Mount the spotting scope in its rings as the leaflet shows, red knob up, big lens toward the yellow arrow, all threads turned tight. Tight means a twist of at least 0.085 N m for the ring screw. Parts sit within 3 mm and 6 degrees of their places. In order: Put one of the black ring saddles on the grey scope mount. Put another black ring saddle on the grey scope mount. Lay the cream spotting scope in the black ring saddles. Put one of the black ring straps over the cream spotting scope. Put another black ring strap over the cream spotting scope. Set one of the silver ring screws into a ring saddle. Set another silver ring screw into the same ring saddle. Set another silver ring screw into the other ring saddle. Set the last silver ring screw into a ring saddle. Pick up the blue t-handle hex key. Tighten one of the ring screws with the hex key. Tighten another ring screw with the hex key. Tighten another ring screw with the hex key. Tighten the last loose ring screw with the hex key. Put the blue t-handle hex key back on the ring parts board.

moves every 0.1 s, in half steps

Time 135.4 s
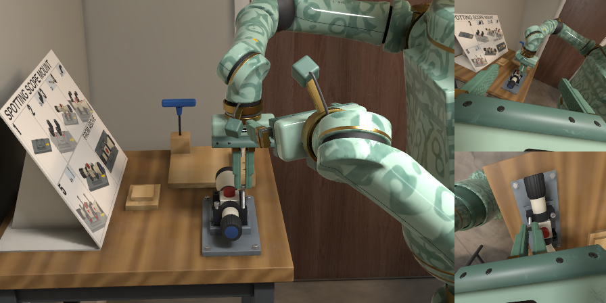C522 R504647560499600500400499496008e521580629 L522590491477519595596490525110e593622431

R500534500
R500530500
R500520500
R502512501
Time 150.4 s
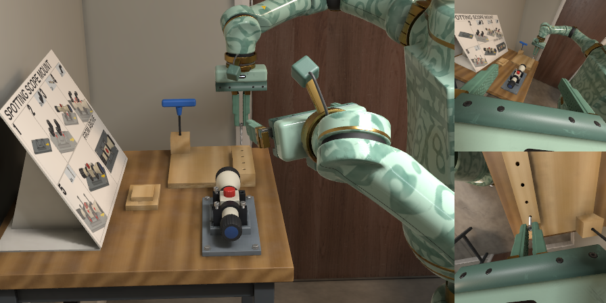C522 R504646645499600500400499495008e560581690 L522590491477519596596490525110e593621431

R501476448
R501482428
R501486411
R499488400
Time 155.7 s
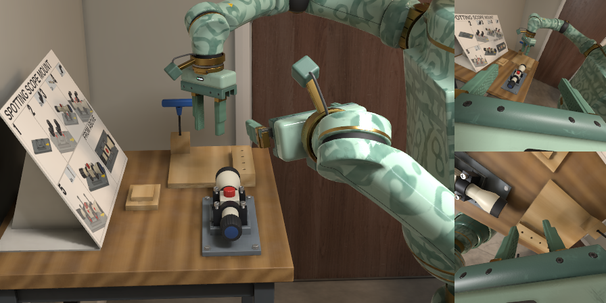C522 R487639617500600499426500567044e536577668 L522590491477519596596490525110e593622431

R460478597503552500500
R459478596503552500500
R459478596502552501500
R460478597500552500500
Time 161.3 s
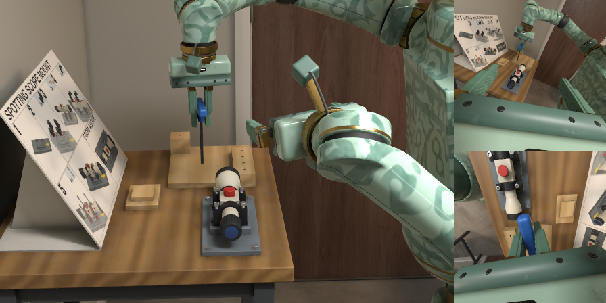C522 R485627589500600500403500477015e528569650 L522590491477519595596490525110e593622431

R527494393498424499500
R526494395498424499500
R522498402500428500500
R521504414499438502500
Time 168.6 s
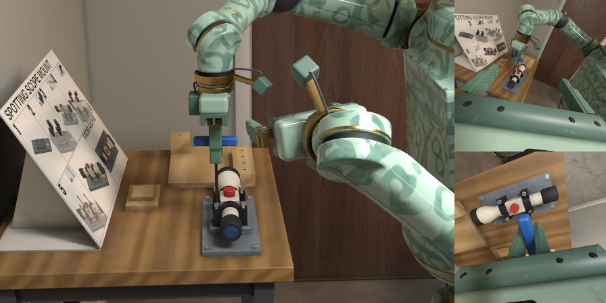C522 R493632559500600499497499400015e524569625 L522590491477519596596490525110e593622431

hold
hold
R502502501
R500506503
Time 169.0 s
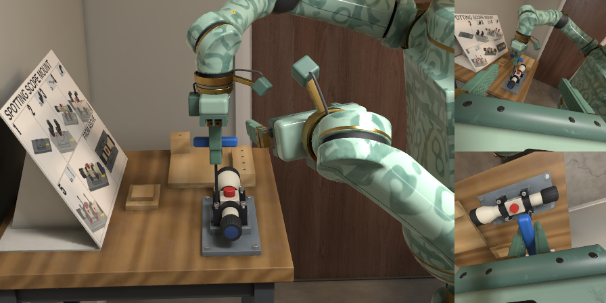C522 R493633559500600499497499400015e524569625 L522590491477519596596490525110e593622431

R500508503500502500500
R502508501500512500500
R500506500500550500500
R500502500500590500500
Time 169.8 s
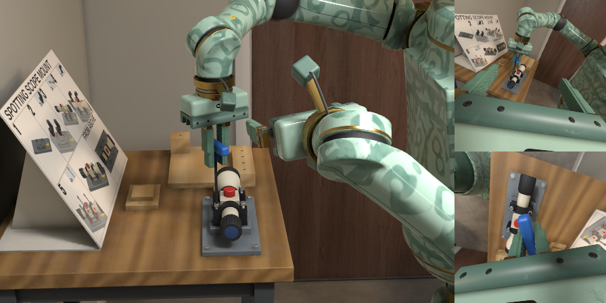C522 R492635559500600500409500460015e523572625 L522590491477519595596490525110e593621431

R502502501499622502500
R500502500500622500500
R500502500500620500500
R500502500500620500500
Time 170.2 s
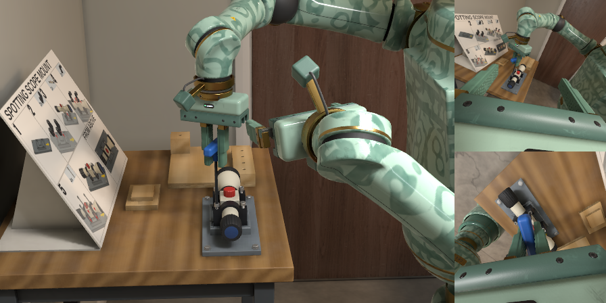C522 R492635559500600500411500546015e522574625 L522590491477519596596490525110e593621431

R500502500499620502500
R500502500499620502500
R500502500500622500500e496522502
R499502502500622500500
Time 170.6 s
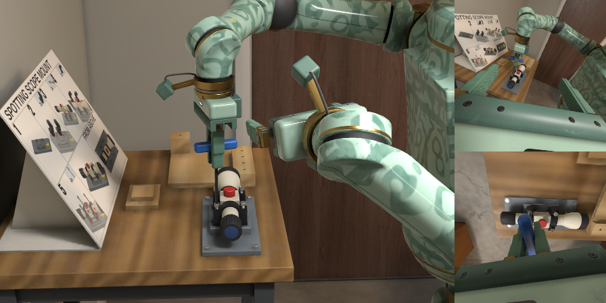C522 R492635559500600500480500598015e522578626 L522590491477519595596490525110e593622431

R499502502500622500500
R500502503499620502500
R502502501499622502500
R502502501500622500500
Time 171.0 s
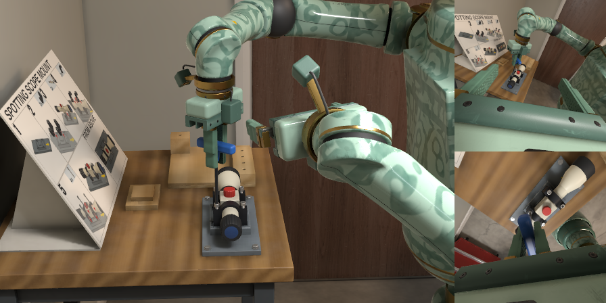C522 R492635560500600500564500577015e521581626 L522590491477519595596490525110e593622431

R499502502500622500500
R499500502500620500500
R500500503500620500500e497530498
R502500501500620500500
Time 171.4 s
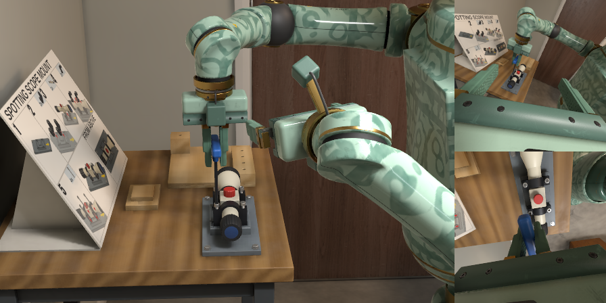C522 R492635560500600500600500498015e521586626 L522590491477519596596490525110e593622431

R502502501500620500500
R502502501500610500500
R502500501500568500500
R500500500500526500500
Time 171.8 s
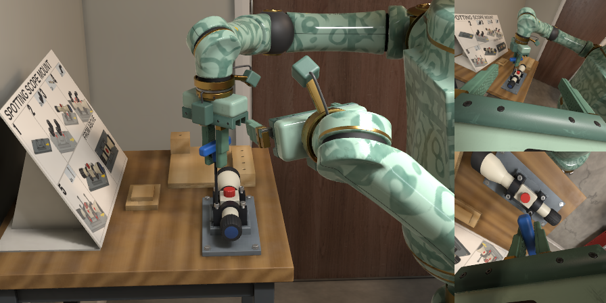C522 R492635560500600500579500439015e520590626 L522590491477519595596490525110e593622431

hold
hold
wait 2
R502492501500488500500
R502484501500470500500
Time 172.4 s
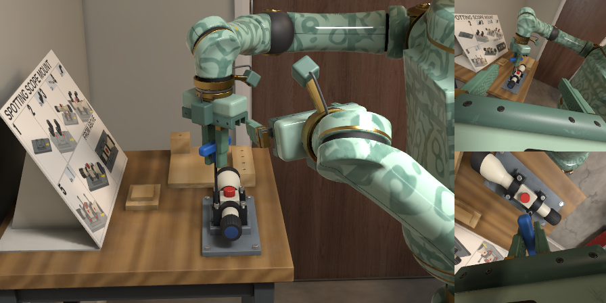C522 R492635560500600500581500441015e520590626 L522590491477519596596490525110e593622431

R502484501500440500500
R502490501500412500500
R500496500500394500500
R500498500500384500500
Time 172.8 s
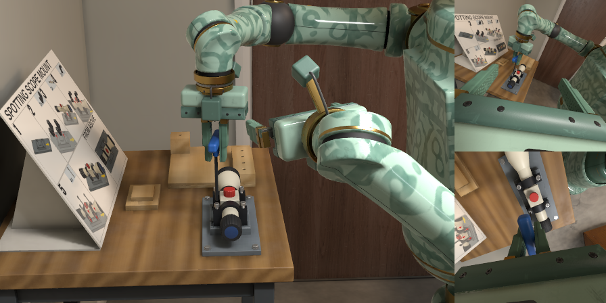C522 R492632560500600500600500496015e521585626 L522590491477519596596490525110e593622431

R500498500500380500500
R500498500500380500500
R502498501500380500500
R502498501500380500500
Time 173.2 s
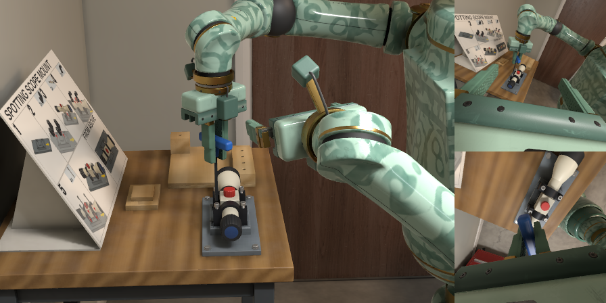C522 R492632560500600500566500575015e521580626 L522590491477519596596490525110e593622431

R500498500500380500500
R501500498500378500500
R501498498500378500500
R503498500500380500500e502494501
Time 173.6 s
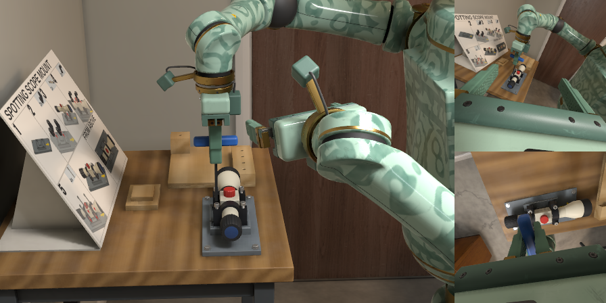C522 R492632559500600500482500598015e522576626 L522590491477519596596490525110e593622431

R502498501500380500500
R502500501500378500500
R500498500500380500500
R500500500500380500500
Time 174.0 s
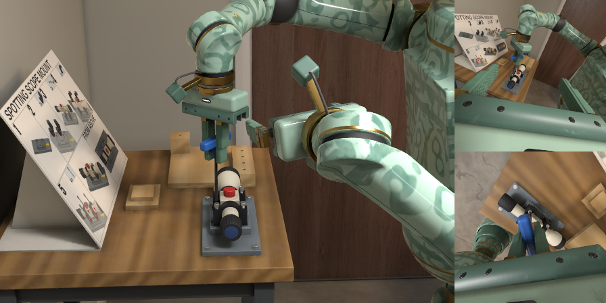C522 R492632559499600500412499548015e522574626 L522590491477519596596490525110e593622431

R502498501500378500500
R502498501500378500500
R502498501500380500500
R503500500501380498500
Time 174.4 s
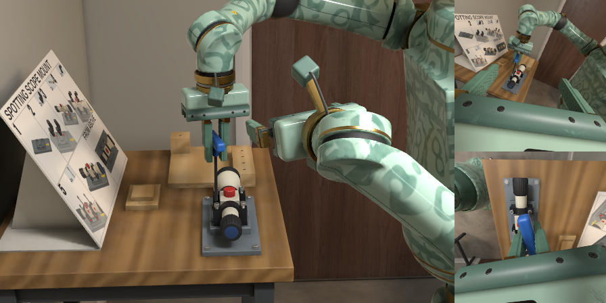C522 R492632559499600499408499462015e523571626 L522590491477519596596490525110e593622431

R503500500501378498500
R500500500500380500500
R502498501500386500500
R502498501500398500500
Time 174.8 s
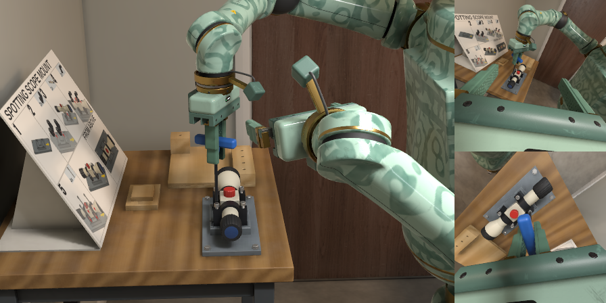C522 R493633559499600499470499405015e524569625 L522590491477519596596490525110e593622431

R502498501500438500500
R500498500500478500500
R500498500500496500500
hold
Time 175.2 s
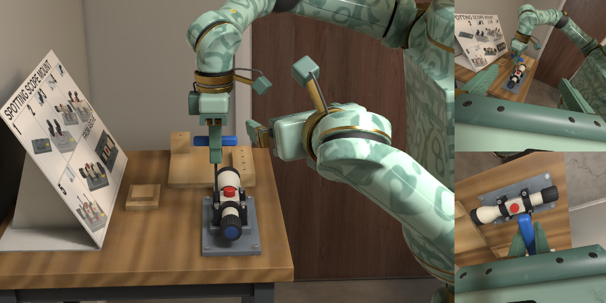C522 R493632559500600499497499400015e524569625 L522590491477519596596490525110e593622431

R502500501
hold
R502504501
R500508500
R500510500500502500500
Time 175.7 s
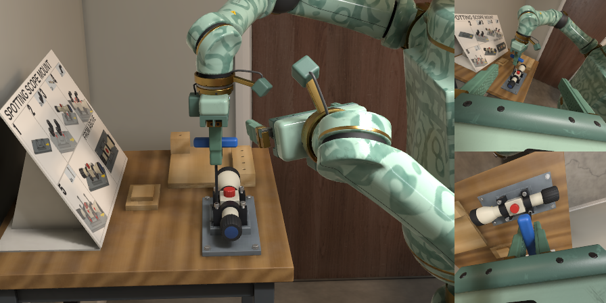C522 R493633559500600499497499400015e523569625 L522590491477519595596490525110e593622431

R500508500500510500500
R502506501500546500500
R502502501500584500500
R502502501500608500500
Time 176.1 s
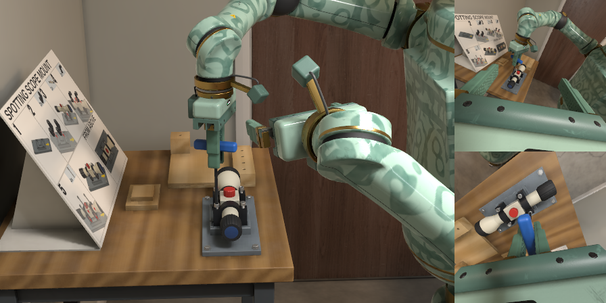C522 R493635559499600499466499406015e523570625 L522590491477519595596490525110e593622431

R500502500500618500500e496516502
R500502500500620500500
R500502500500622500500
R500502500500620500500
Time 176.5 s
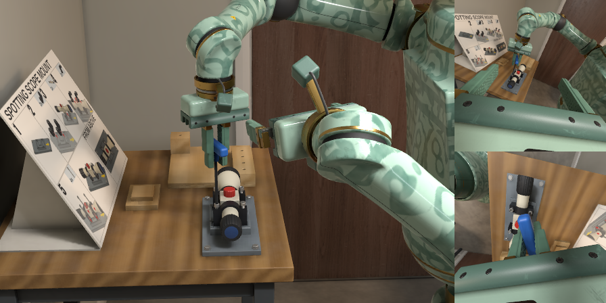C522 R492635559500600500406500467015e523573625 L522590491477519595596490525110e593622431

R500502500499620502500
R500502500499622502500
R500502500499622502500
R499502502500620500500
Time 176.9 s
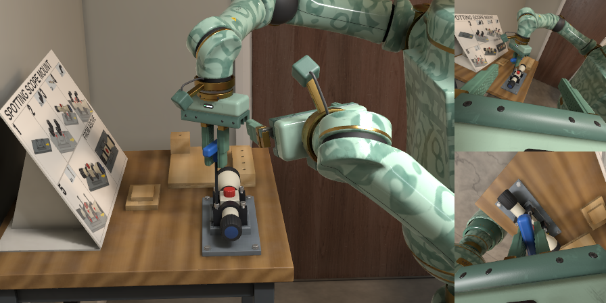C522 R493635559499600500415499553015e522575625 L522590491477519595596490525110e593622431

R499502502500620500500e498520506
R499502502499622502500
R500502503499622502500
R499502502500622500500
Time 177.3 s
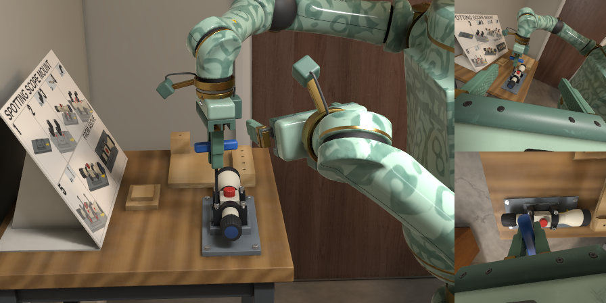C522 R492635559499600500488500599015e521579626 L522590491477519595596490525110e593622431

R499502502500620500500
R502502501500622500500
R500502503500622500500
R500502503500622500500e497528500
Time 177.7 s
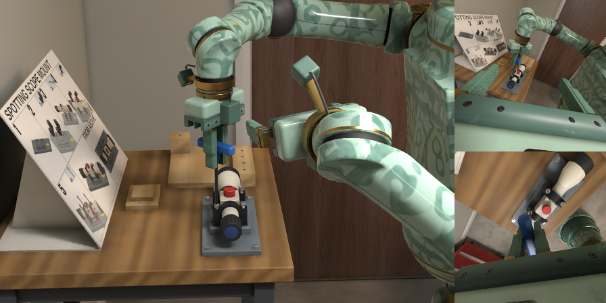C522 R492635560500600500570500572015e521582626 L522590491477519596596490525110e593622431

R500502503500620500500
R500502503500616500500
R500502503500602500500
R500502500500564500500
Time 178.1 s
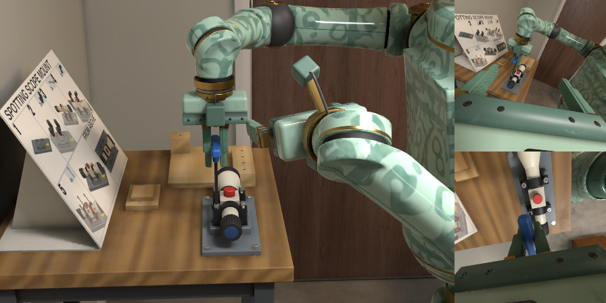C522 R492635560500600500600500497015e521587626 L522590491477519595596490525110e593621431

hold
hold
hold
R502492501500488500500
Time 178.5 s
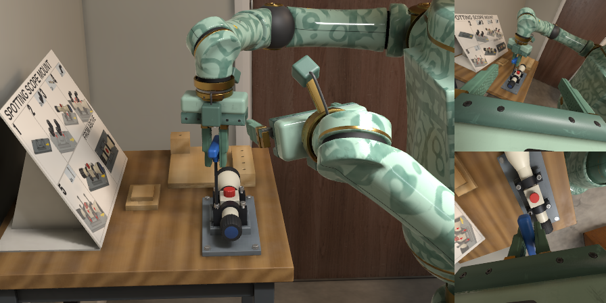C522 R492635560500600500599500487015e521588626 L522590491477519596596490525110e593621431

R502484501500472500500
R502484501502450501500
R502490501502426501500
R500496500500404500500
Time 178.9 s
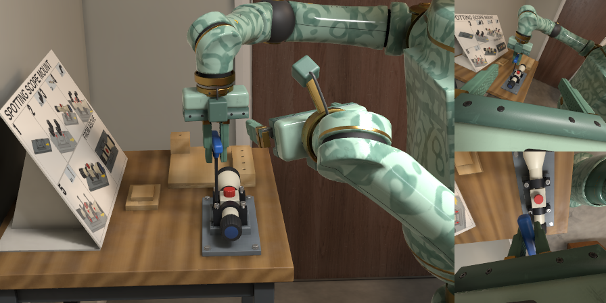C522 R493633560499600500598501522015e521584626 L522590491477519596596490525110e593622431

R500498500501388498500
R500500500501382498500
R501498498500380500500
R501498498500380500500
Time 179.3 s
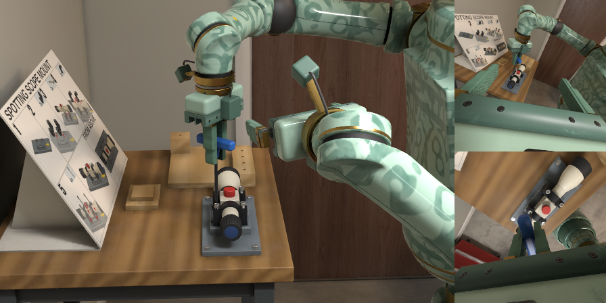C522 R492633559500600501548500588015e521579626 L522590491477519596596490525110e593622431

R502498501500378500500
R502500501500380500500e502490504
R500500500500380500500
R500500500501380498500
